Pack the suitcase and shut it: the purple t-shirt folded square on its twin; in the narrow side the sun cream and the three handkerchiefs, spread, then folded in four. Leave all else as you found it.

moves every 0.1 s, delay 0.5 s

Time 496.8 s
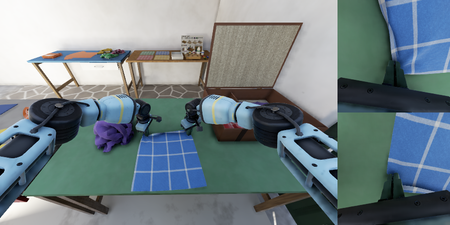C541 R527642357500600500414500449002e567557299 L459641356500600500470500405003e421554298 E500541

R500502502500501500500 L499501503
R500501505502504500500 L498501506502500500500
R501501510504508500500 L498501510504500500500
R503501516505510501500 L498500515505500500500
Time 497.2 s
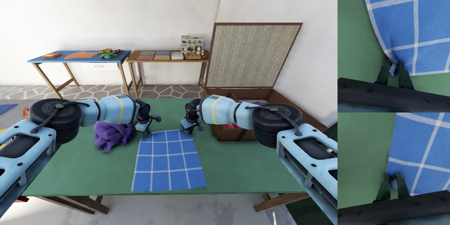C541 R527643357500600500414500449015e567558299 L459642356500600500470500405021e421554298 E500541

R503501519504511501500 L498501519505500500500
R504501521504511501500 L498501520504500500500
R504501521505510501500 L498501520504500500500
R503501516505510500500 L498500516505500500500
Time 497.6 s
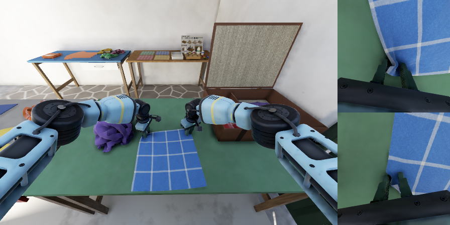C541 R527643359500600502412501453022e566558299 L458642359500600502470502405031e421555298 E500541

R502500511504511500503 L499500510505501500500
R502499506502512501500 L498500505503507501500
R502498501501512501500 L498499502501514502503
R502495498500513501500 L498497499500517502500
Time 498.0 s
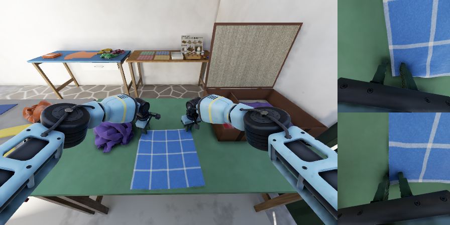C541 R528643366499600508406502466022e562561299 L457642366500600508470508405031e425558298 E500541

R502493497499513502505 L499494498499518502504e496493501
R502492495499513502500 L499492497499518502500e496491501
R502491494499513501503 L500491496499518502500e494491500
R502488495499514501500 L499489496500517502500
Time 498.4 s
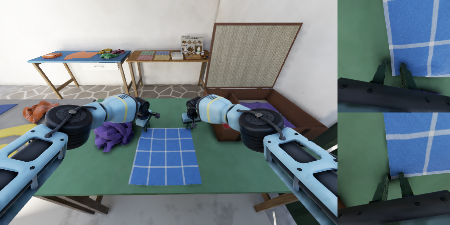C541 R529643371500599513401502484025e559562299 L456642370500599514463513408031e426559298 E500541

R500490493498513502503 L499491495499517502504
R501488494499513502500e508485501 L499489496499518502500
R501488493499513501500 L500488495499518501500
R501488493499513501500 L499489494499517501500
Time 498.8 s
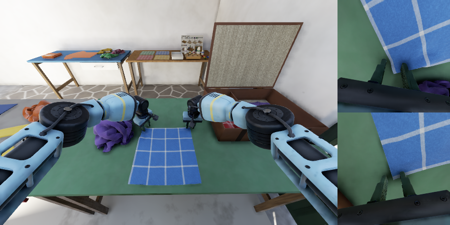C541 R530641370500599513400500502030e563559299 L456640369500599512442510419036e425557299 E500541

R501489492499513502505 L498490495499517502503
R501490493499513502500 L500490495499518502500
R501490494499513501503 L500491495499518502500
R501492494498514501500 L499492496500517502500e496491500
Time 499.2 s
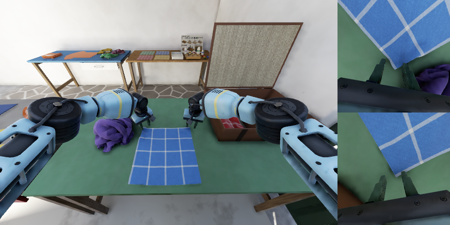C541 R531636367500599511403498522036e567553299 L456635367500599511422507438040e421553299 E500541

R500493494499513502500 L500494496500516502500
R500496496499507501500 L500497498499510501500
R500499499 L500499499499503500503
R499500501500500500500 L500500500500500500500
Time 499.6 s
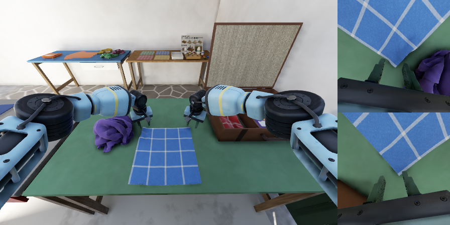C541 R531631364500599510409496541041e571548299 L455631365501600510408504461043e418550298 E500541

hold
R500500500
hold
hold
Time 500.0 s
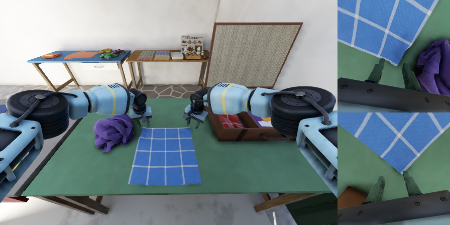C541 R531628362500600509417495556044e573545299 L455628364500600509402502482043e416547298 E500541

hold
R500500497499507500500 L499500497499507500500
R499500494499514501500 L499500495499515501500
R498500493499516501500 L498500493499517501500
R498501492498515500500 L498501491499517500500
R498501490498515500500 L497501490499517500500
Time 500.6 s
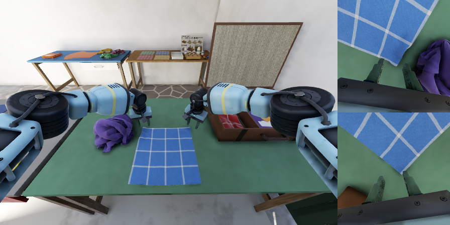C541 R531628362500600509417495556044e573545298 L455628363500600509402502482046e416547298 E500541

R497502488498516501500 L497501489499517501500
R498502488499516501500 L497500489499517501500e493495498
R498502487499515500500 L498501488498517501500e494495498
R498502487498515500500 L497501488499517501500
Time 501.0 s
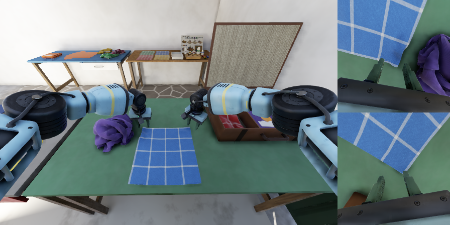C541 R531628360500600508426495567044e573544298 L455628362500600508400501496046e415547298 E500541

R498503487498516501500 L497503486499517500500
R498502487499516501500 L497501487499517500500
R498503486498516501500 L497502486498517501500
R498503486498515501500 L497502486498517501500
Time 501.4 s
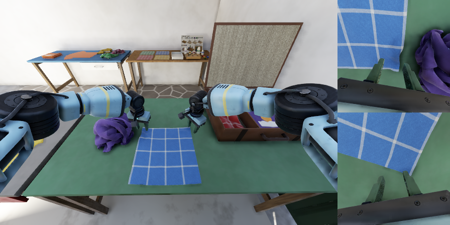C541 R530629355501600505446496584044e575543298 L454629357501600506403500525046e410546297 E500541

R499503487498515500500e501494499 L498502487499517501500
R499503488498516500500 L498502487499517501500
R499503488499515501500 L498502487498517500500
R500504487499509501500 L498504487499517500500e494498498
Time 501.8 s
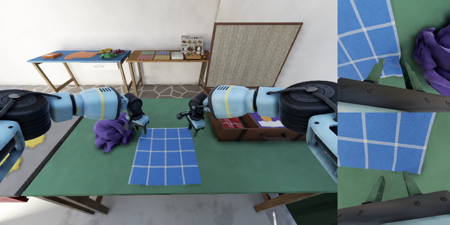C541 R529630349501600503468497595044e576541298 L452629351501600504413499549046e406546295 E500541

R500505487e508503498 L499504486500518500500e494496498
R500506487e509507498 L498505485500518500500
R501507487e508505498 L498506485500518500500
R500507486e505502499 L499508484500518500500
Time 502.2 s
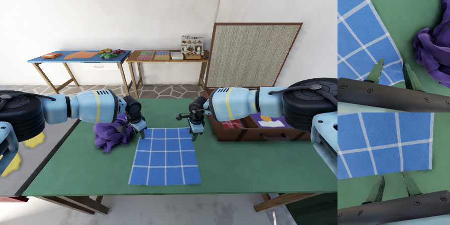C541 R528631344501600501491499600044e577539297 L452630345500600501429499570046e403545294 E500541

R500508486e504501499 L499509485500518500500
R500508488e504502499 L498509487500518500500
R500509490 L499509488500518500500
R500510493 L500510491500518500500
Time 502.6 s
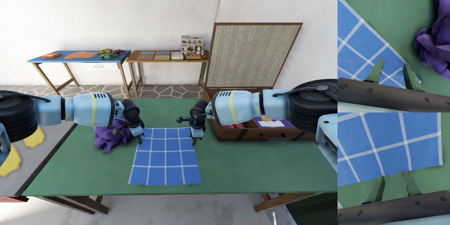C541 R528633339500600500499500600044e581540297 L451632340500600500447500585046e399545293 E500541

R500509496 L500510495500517500500
R500511497 L500512497500510500500
R500512499 L500512499500503500500
R500511500 L500512500
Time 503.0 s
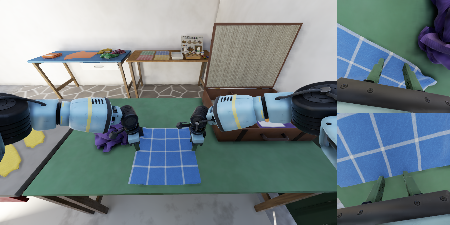C541 R528636333500600500499500600044e583541296 L450635333500600500472500596046e397545292 E500541

R500510501e500510500 L500510500
R500506501e500508500 L500506500
Re500505500 L500505500500500500497
hold
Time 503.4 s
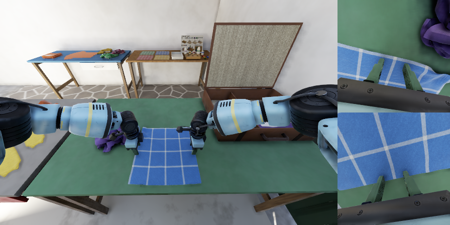C541 R528641330500600500499500600044e583543296 L450640330500600500498500600046e396548291 E500541

L500505500499500500490
hold
L499505499499500500509
hold
